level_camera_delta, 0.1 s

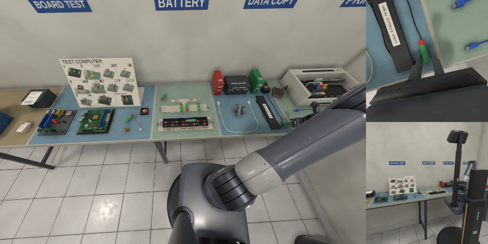R 646 634 381, 10 91 41, 99 -12 1, 28. Base. Head 5 58. Camera 1480, 0 85 53, 100 0 0

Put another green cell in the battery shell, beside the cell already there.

R500505502 B500500500
